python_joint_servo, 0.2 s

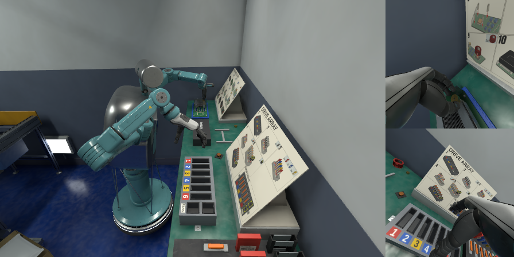R joints 85 118 -21 134 106 -89 47, 339 -420 241, 0 0 -100, 94 -35 0, 96, tips 15 -12 123, 21 106 124, 4 106 125. L joints 125 58 -108 93 65 -100 111, 591 446 70, 1 -1 -100, -20 -98 1, 24, tips 15 -27 124, 24 -66 125, 7 -66 125. Torso joints 134. Base. Camera 255 -1069 701, 13 85 -52, 99 -17 -3
right.servo_j([1.481, 2.063, -0.373, 2.339, 1.846, -1.555, 0.815])
right.gripper.move(0.096)
right.move_thumb(0.015, -0.012, 0.123)
right.move_index(0.021, 0.106, 0.124)
right.move_middle(0.004, 0.106, 0.125)
left.servo_j([2.189, 1.008, -1.884, 1.630, 1.134, -1.739, 1.929])
left.gripper.move(0.024)
left.move_thumb(0.015, -0.027, 0.124)
left.move_index(0.024, -0.066, 0.125)
left.move_middle(0.007, -0.066, 0.125)
torso.move(0.134)
base.move(0.000, 0.000, 0.000)

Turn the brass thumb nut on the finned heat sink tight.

right.servo_j([1.483, 2.063, -0.374, 2.338, 1.847, -1.555, 0.814])
left.servo_j([2.174, 0.822, -1.953, 1.344, 1.331, -1.904, 2.290])
left.move_index(0.024, -0.065, 0.125)
left.move_middle(0.006, -0.066, 0.125)
